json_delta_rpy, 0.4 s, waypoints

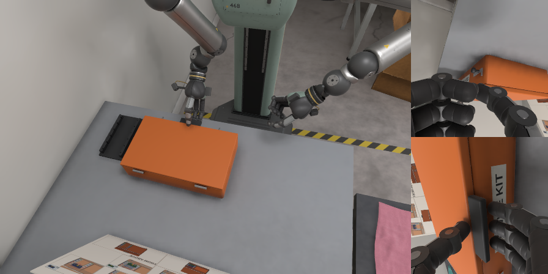R 486 -135 84, 79 2 -62, -62 1 -79, 21, tips 0 -20 145, 23 18 147, 0 18 147, -23 18 147. L 442 148 114, 27 -69 -67, 93 36 0, 0, tips 0 1 144, 23 -11 108, 0 -13 109, -23 -11 108. Base. Camera 1038 165 896, -51 -23 -83, -29 95 -9

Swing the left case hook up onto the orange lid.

{"right": {"position": {"x": -0.4, "y": -0.2, "z": -0.4}, "rotation": {"roll": 0.0, "pitch": 0.1, "yaw": 0.0}, "thumb": {"thumb_x": 0.0, "thumb_y": 0.2, "thumb_z": -0.2}, "index": {"index_x": 0.0, "index_y": -0.2, "index_z": -0.1}, "middle": {"middle_x": 0.0, "middle_y": -0.3, "middle_z": -0.1}, "ring": {"ring_x": 0.0, "ring_y": 0.1, "ring_z": -0.1}}, "left": {"position": {"x": 0.1, "y": -20.8, "z": -13.9}, "rotation": {"roll": -0.1, "pitch": 0.2, "yaw": 11.6}, "thumb": {"thumb_x": 0.0, "thumb_y": -1.0, "thumb_z": 0.0}, "index": {"index_x": 0.0, "index_y": -0.1, "index_z": -0.1}, "middle": {"middle_x": 0.0, "middle_y": 1.2, "middle_z": -1.2}, "ring": {"ring_x": 0.0, "ring_y": -0.7, "ring_z": -0.4}}, "base": {"forward": 0.0, "left": -0.1, "turn_left": 0.0}}
